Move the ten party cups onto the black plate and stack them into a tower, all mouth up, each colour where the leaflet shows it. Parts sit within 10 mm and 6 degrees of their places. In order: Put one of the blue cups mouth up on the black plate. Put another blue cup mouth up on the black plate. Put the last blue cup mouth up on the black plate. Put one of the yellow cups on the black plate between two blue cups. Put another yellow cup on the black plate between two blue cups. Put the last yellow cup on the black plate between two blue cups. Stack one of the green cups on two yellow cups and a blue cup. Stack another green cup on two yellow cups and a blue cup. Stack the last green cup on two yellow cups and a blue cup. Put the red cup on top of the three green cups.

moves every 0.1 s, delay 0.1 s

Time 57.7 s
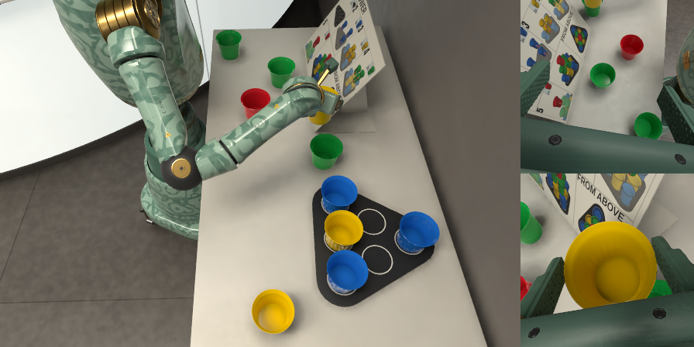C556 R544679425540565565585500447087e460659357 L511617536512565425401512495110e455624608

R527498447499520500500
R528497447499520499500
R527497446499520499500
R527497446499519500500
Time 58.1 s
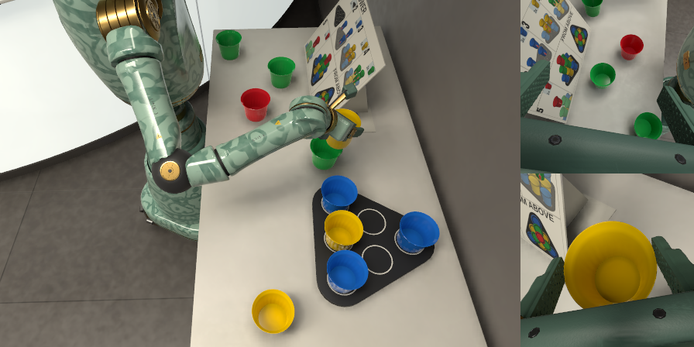C556 R555678403556565552568500426087e456657354 L511617536512565425401512495110e455624608

R526497446500519500500
R526498446500519500500e505499501
R525502446499519500500
R525508447499520500500
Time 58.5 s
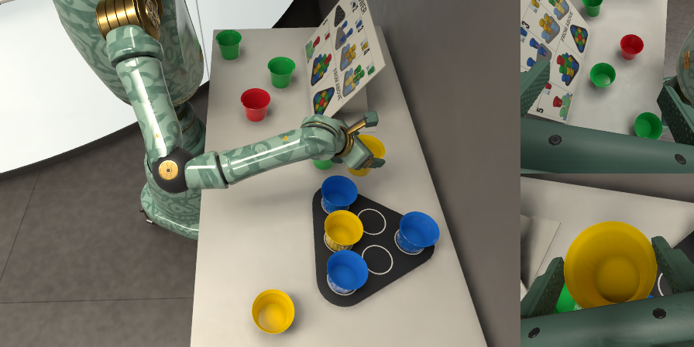C556 R566677380567565535546501411087e457655353 L511617536512565425401512495110e455624608

R522520451499520500500
R519531458500519499500
R513539470499516499500
R508541483499512500500
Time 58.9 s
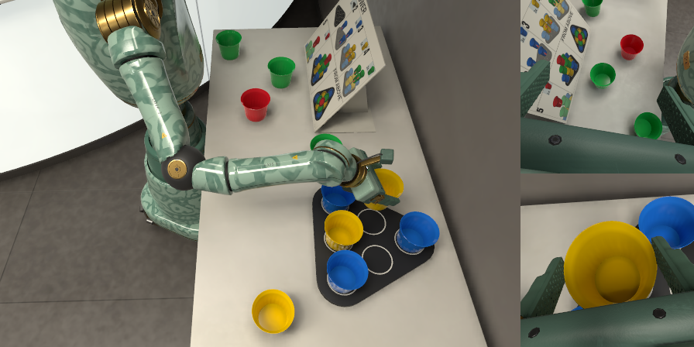C556 R574686361574565516521501402087e461657356 L511617536512565425401512495110e455624608

R503535493499508500500
R501526497500505500500e501514514
R500515500500503500500
hold
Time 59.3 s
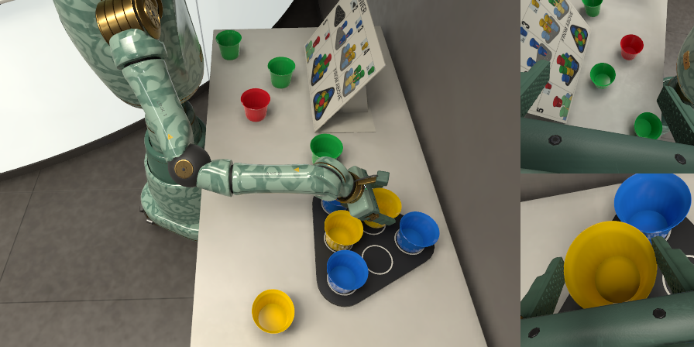C556 R576699357576565508510500401087e462663362 L511617536512565425401512495110e455624608

hold
hold
hold
R498507500
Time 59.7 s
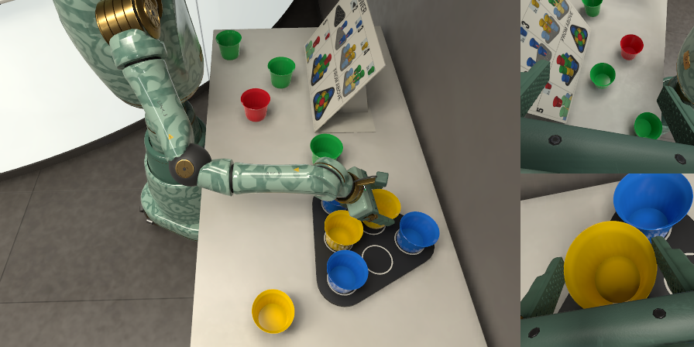C556 R576700357576565507510500400087e462664363 L511617536511565425401511495110e455623608

R497513501
R498513501
R499509501
R499505500
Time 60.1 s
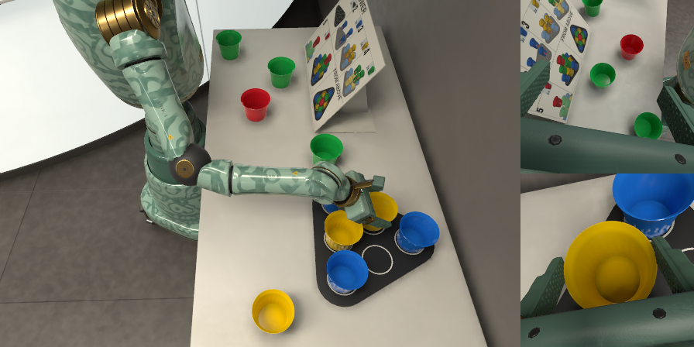C556 R575704357576565507510500400087e462666364 L511617536512565425401511495110e455623608

R499503500500500500515
hold
hold
hold
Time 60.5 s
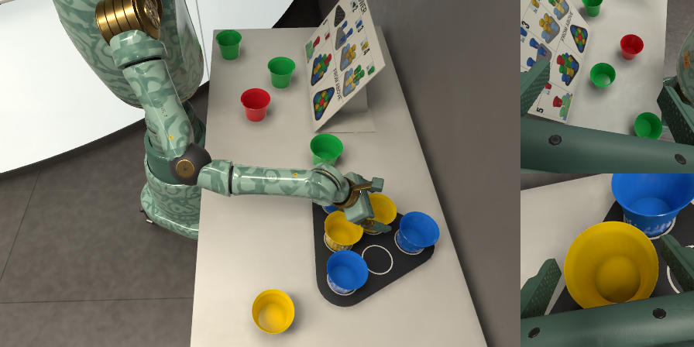C556 R575705358576565507510500400102e462666365 L511617536512565425401512495110e455623608

hold
hold
R500487500
R498476498500501500500
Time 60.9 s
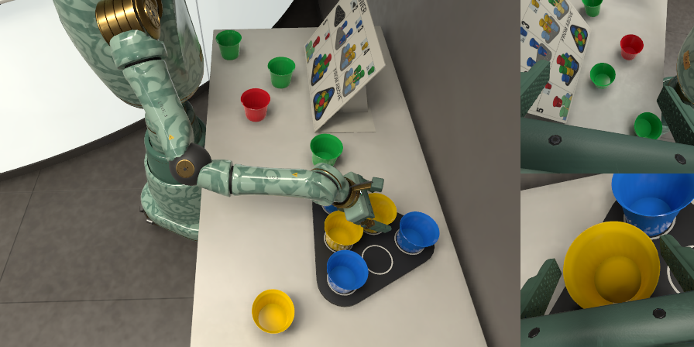C556 R575705358576565507510500400102e462666365 L511617536512565425401511495110e455623608

R488474491500505501500
R476480483500509502508
R464483476500511502500
R456486471501511501500e459494482
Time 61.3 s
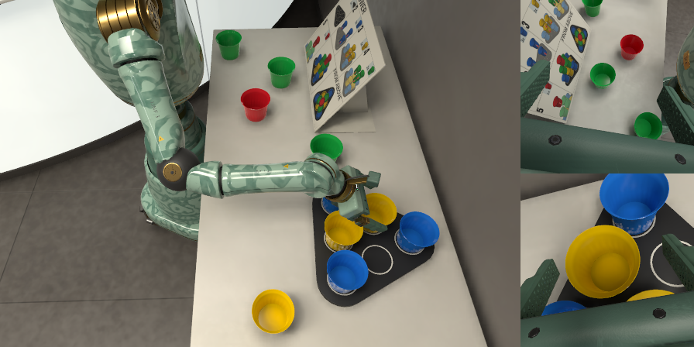C556 R569695353575566501501500400110e457663359 L511617536511565425401511495110e455623608

R453489468501510501500e456494485
R453492466500510501500e457494489
R453494465500512501500e459496494
R453497463500513501500e460500500
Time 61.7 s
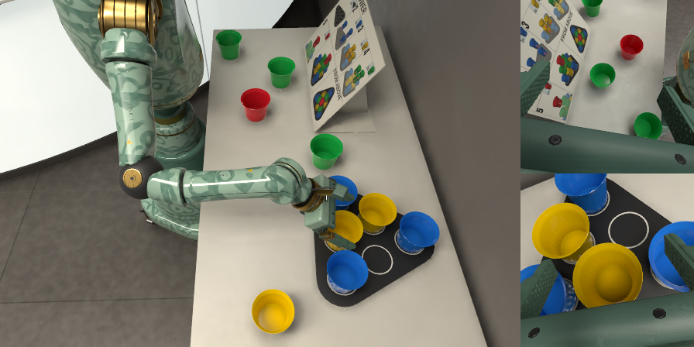C556 R549691340574567490486500401110e439660353 L511617536511565425401512495110e455624608

R453500462500514501500
R454502461500515501500
R453503462500515501500
R453504462500514501500
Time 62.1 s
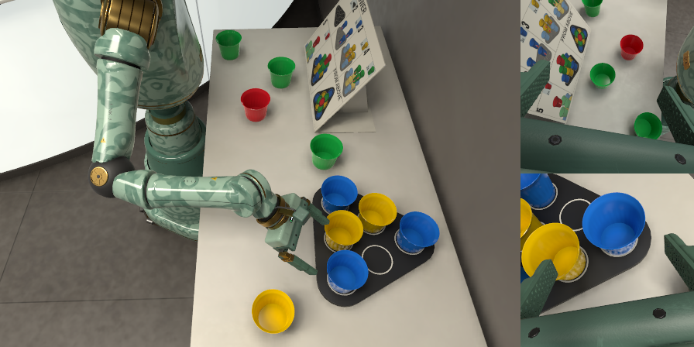C556 R530691325570568476467501406110e423661354 L511617536512565425401512495110e455624608

R453504462500514502500
R454505462500513502500
R458508463500513502500
R464511466501512502500
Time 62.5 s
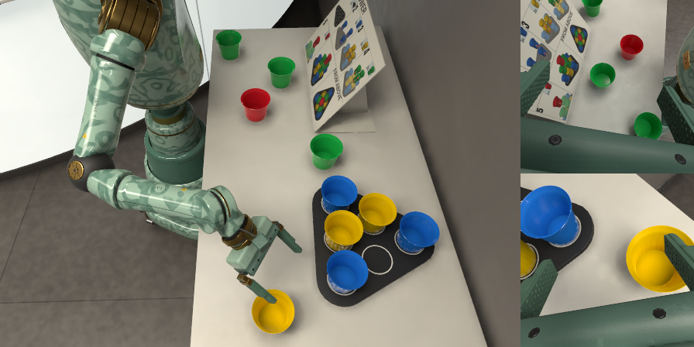C556 R511693310563569464450501413110e411661358 L511617536511565425401512495110e455624608

R478513474501511502500
R490514482500509502500
R497510491
hold
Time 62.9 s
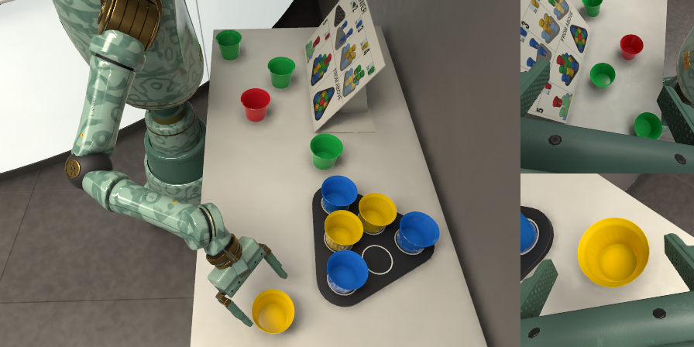C556 R504698300556571457439500421110e409662360 L511617536512565425401512495110e455624608

hold
hold
R505510497
R511521493
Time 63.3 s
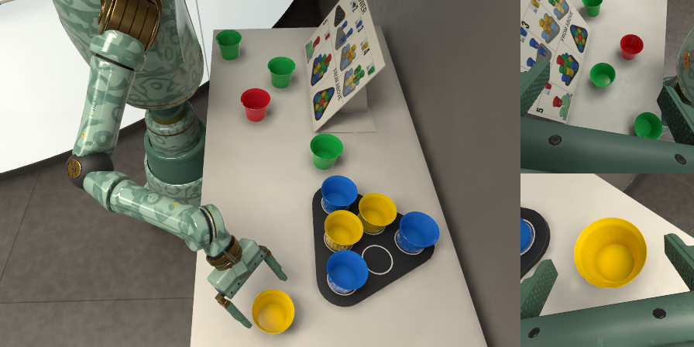C556 R503699300555571456438500421110e410663360 L511617536512565425401512495110e455624608

R512523492
R510519493
R507513495
R504508496
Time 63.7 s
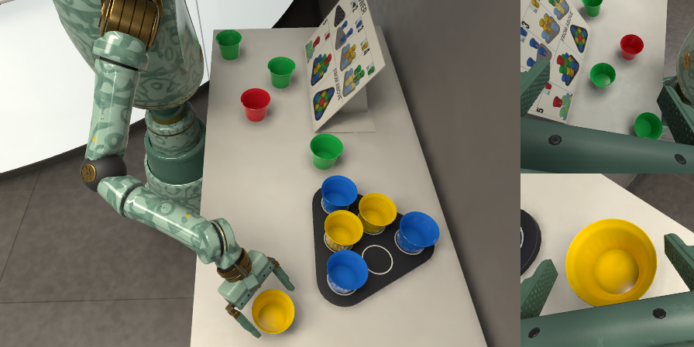C556 R508708297555571457438500421110e416665360 L511617536512565425401512495110e455624608

R502503498
hold
hold
R499500500500500500472
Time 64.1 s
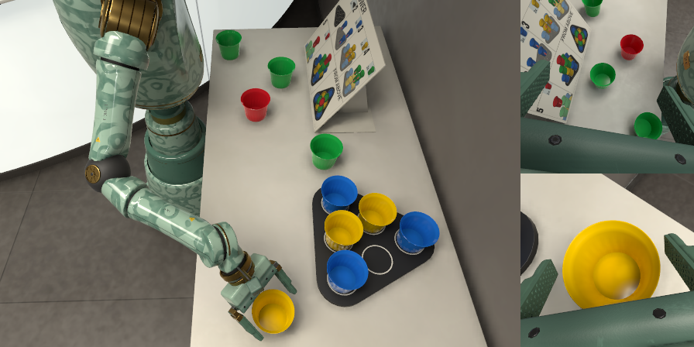C556 R509709296555571456438500421110e418666360 L511617536512565425401512495110e455624608

hold
R500500500
hold
hold
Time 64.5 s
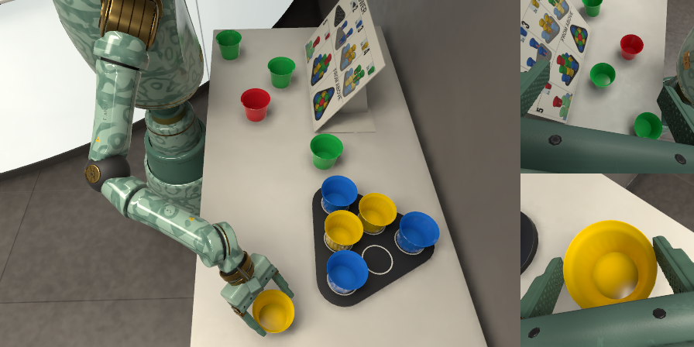C556 R509709296555571456438500421088e418666360 L511617536512565425401512495110e455624608

hold
hold
hold
hold
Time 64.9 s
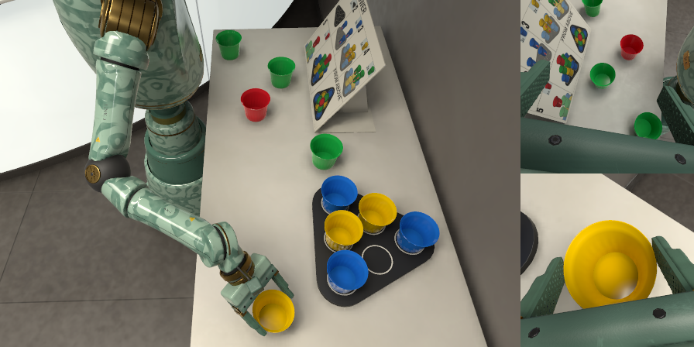C556 R509709296555571456438500421087e418666360 L511617536512565425401512495110e455624608

hold
hold
R502488501
R505474502
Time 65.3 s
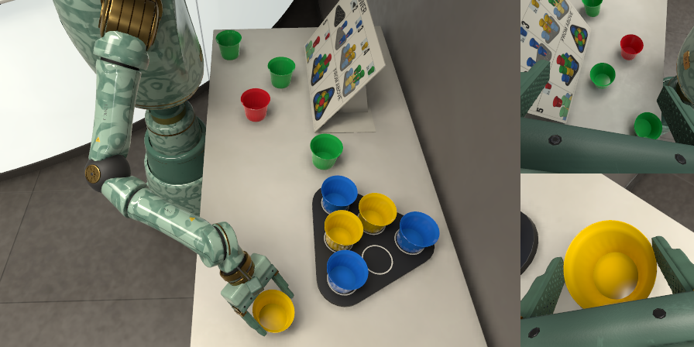C556 R509709296555571456438500421087e418666360 L511617536512565425401512495110e455624608

R512462504500498500500
R520458507500496500500
R532459511501495500500
R541463515501495500500
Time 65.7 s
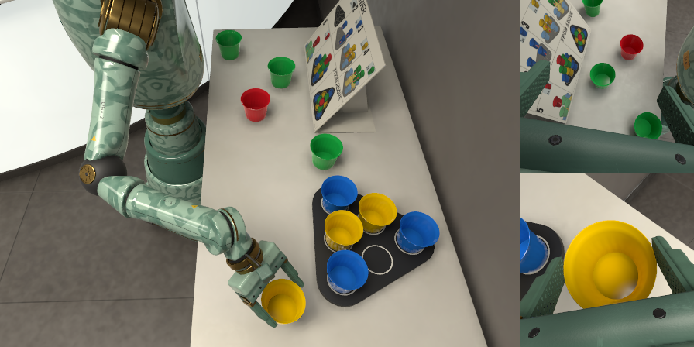C556 R515693298557571458441500419087e419660355 L511617536512565425401512495110e455624608

R547470518500494500500
R550477519500494500500e535474482
R553484520500495500500e539473485
R553488522500496499500e542476490
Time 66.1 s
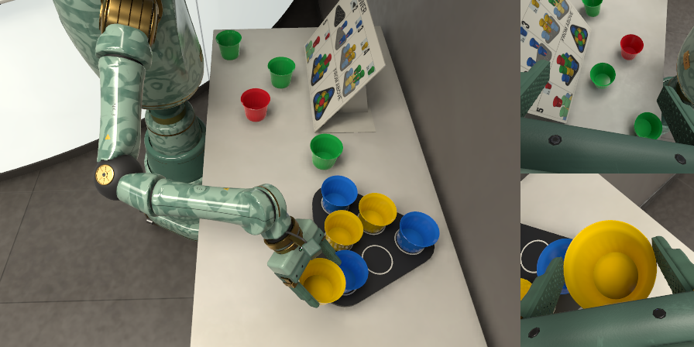C556 R535682305559571463447500415087e431651347 L511617536512565425401512495110e455624608

R552492522500497499500e543477494
R549495522501499499500e543481499
R547500522501503499500e546498510
R548504525500506499500e550510520
